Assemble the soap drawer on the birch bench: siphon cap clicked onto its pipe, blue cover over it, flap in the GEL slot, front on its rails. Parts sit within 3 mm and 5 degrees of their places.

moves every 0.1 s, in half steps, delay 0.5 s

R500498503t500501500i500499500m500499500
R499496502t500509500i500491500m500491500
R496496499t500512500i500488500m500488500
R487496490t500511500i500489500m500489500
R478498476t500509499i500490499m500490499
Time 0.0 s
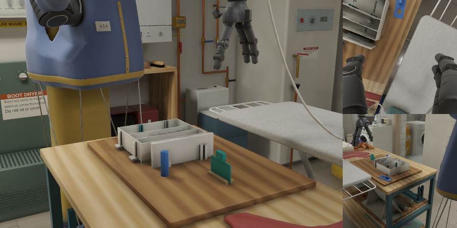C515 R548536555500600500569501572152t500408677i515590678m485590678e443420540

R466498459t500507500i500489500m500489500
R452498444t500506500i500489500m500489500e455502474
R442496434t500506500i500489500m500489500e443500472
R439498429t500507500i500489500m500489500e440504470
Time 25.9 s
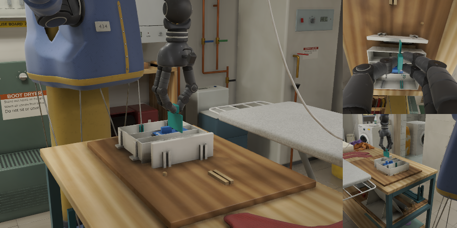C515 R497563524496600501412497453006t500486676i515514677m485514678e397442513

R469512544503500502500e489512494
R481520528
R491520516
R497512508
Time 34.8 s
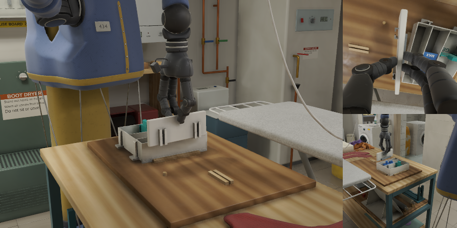C515 R499566515500600499433501574006t500485676i515513677m485513678e395451510

R424498531501422506500e439500502
R426496529500422503500e438502503
R434502528502430504500e446506502
R445510524502442504500e457510500
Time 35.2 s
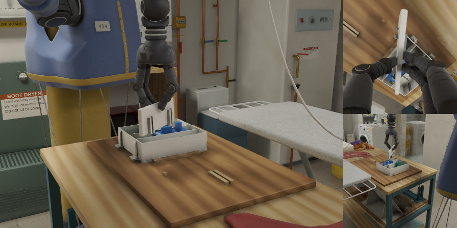C515 R484561520499600498404499528006t500485676i515513677m485513678e381446511

R460522517500458503500e471516498
R477528510500476503500
R488524506500488503500
R496516505
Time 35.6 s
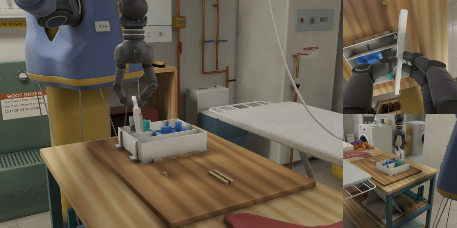C515 R470562525498600498402497479006t500485676i515513677m485513678e371446511

hold
hold
hold
hold
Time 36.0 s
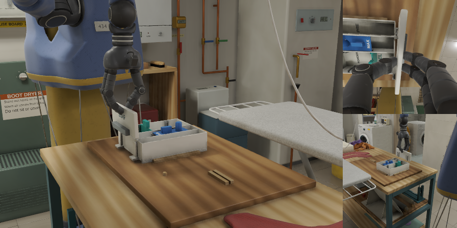C515 R462568528496600498412495453006t500485676i515513677m485513678e365448511

hold
hold
hold
R502498501502498501500
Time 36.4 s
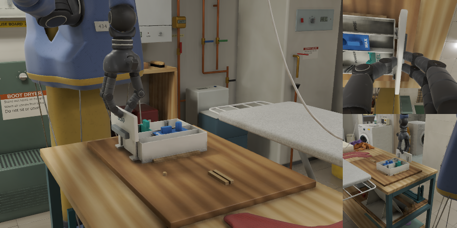C515 R462569528496600498412495452006t500485676i515513677m485513678e365449511

R501500498502498504500
R501502498
R500504503
R499506504
R499506504
R500508503
R500508503
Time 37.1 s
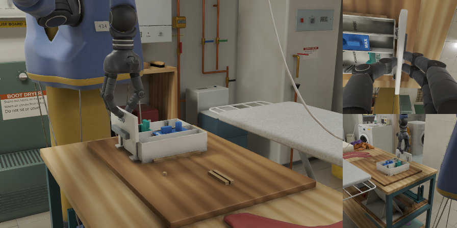C515 R462569528494600499413494452006t500485676i515513677m485513678e367449511

R500506503
R500504503
hold
hold
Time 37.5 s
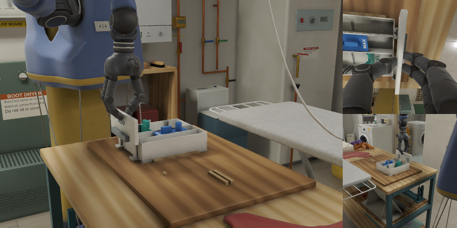C515 R462571528494600499413494452006t500485676i515513677m485513678e367450510

hold
R499502504
R499508504497498500500
R499518504
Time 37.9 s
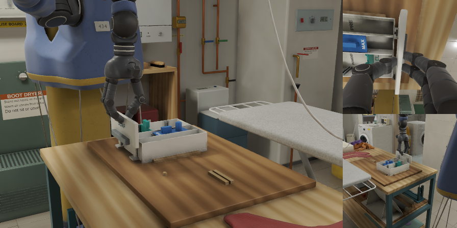C515 R462573528494600499413494452006t500485676i515513677m485513678e368451510

R500524503500500500500
R500528503e504514495
R500524503
R499518504
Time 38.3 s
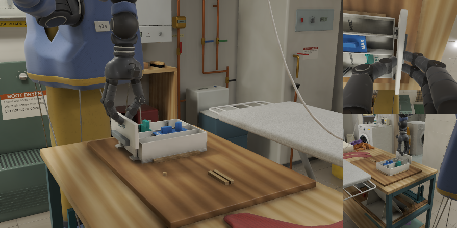C515 R462574528494600498413494451006t500485676i515513677m485513678e368451510

R499512504t500515494i500488495m500487495
R500508503t500505498i500496498m500495498
R500504503t500499500i500501500m500501500
Rt500498500i500502500m500502500
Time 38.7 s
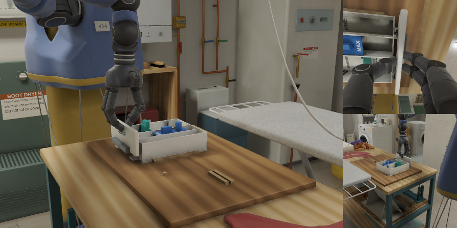C515 R462580528494600498413494451006t500485676i515513677m485513678e370453509

Rt500497500i500503500m500503500
Rt500496500i500504500m500504500
Rt500494500i500505500m500507500
Rt500497500m500505500
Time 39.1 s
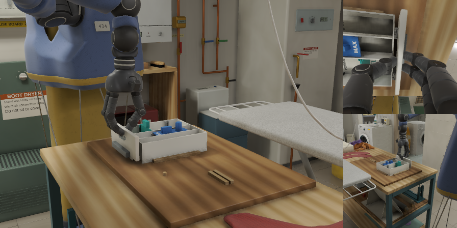C515 R462583528494600498413494451008t500484676i515514678m485514678e370455508

R500494503i500503500
R500488503
R500480503t500495500i500506500m500505500
R500466503t500487500i500513500m500513500
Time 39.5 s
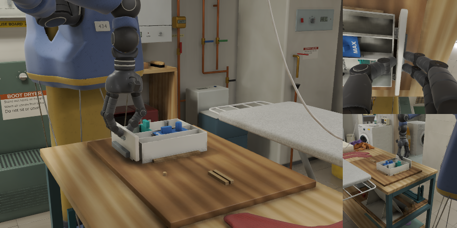C515 R462583528494600498413494451017t500479676i515518678m485518678e370455508

R500450503t500486500i500514500m500514500
R499432502e484470511
R500420503e482462514
R499416504e482464514
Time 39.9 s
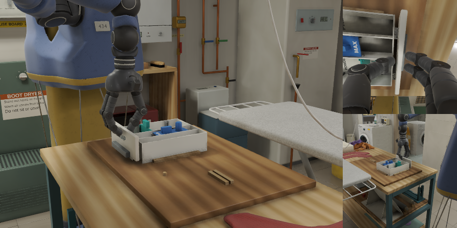C515 R462581528494600498413494451022t500477676i515522678m485522678e370454509

R499420504e485466514
R500430503e490456517
R500442503e494450521
R500458503e498462516
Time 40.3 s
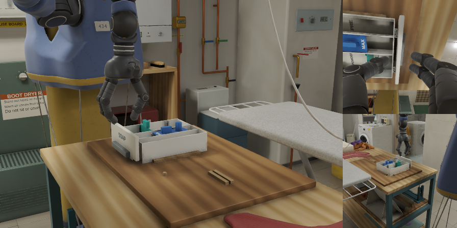C515 R462570528494600498413494451048t500464676i515535678m485535678e368450510

R500474503
R500486503
hold
hold
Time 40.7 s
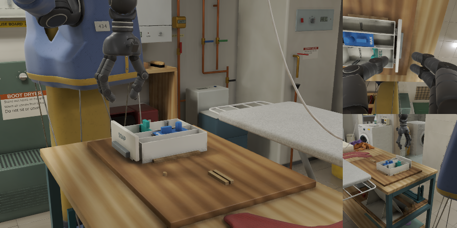C515 R462554528495600498413494451050t500463676i515536678m485536678e364438515

R500498503
hold
hold
hold
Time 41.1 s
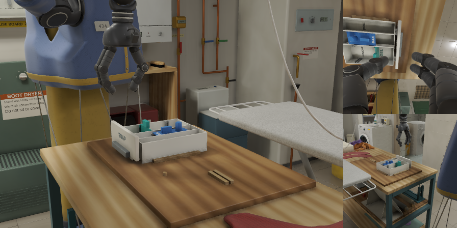C515 R462550528494600498413494451050t500463676i515536678m485536678e364435516

hold
hold
hold
hold
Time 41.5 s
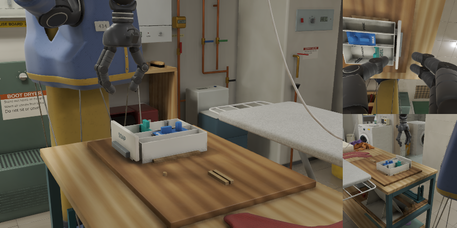C515 R462550528494600498413494451050t500463676i515536678m485536678e364435516

hold
hold
hold
hold
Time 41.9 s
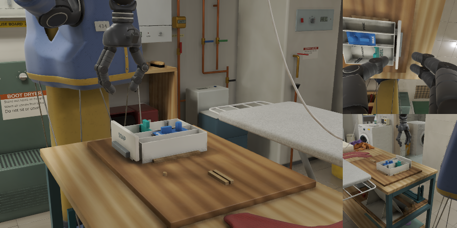C515 R462550528494600498413494451050t500463676i515536678m485536678e364435516

done
